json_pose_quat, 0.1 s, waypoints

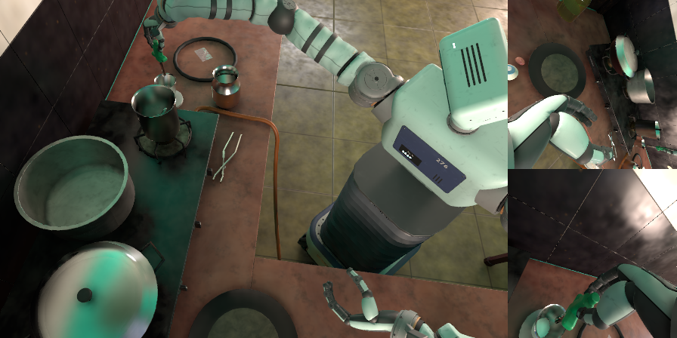R 488 -743 235, 7 2 -100, 19 -98 0, 17, tips 13 23 104, 17 52 105, 3 53 105. L 555 79 281, -18 -98 3, -63 14 77, 44, tips 12 -11 105, 17 -68 106, 3 -68 105. Camera 796 78 934, -34 -38 -86, -79 61 4
{"right": {"position": [0.488, -0.743, 0.235], "rotation": [0.006, -0.995, -0.096, -0.037], "gripper": 0.017, "thumb": [0.013, 0.023, 0.104], "index": [0.017, 0.052, 0.105], "middle": [0.003, 0.053, 0.105]}, "left": {"position": [0.555, 0.079, 0.281], "rotation": [0.694, 0.630, -0.295, 0.185], "gripper": 0.044, "thumb": [0.012, -0.011, 0.105], "index": [0.017, -0.068, 0.106], "middle": [0.003, -0.068, 0.105]}}

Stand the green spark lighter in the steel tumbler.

{"right": {"position": [0.488, -0.742, 0.233], "gripper": 0.003, "thumb": [0.014, 0.039, 0.099], "index": [0.017, 0.042, 0.102], "middle": [0.003, 0.047, 0.103]}, "left": {"position": [0.555, 0.078, 0.282], "rotation": [0.691, 0.633, -0.297, 0.185], "middle": [0.003, -0.067, 0.105]}}
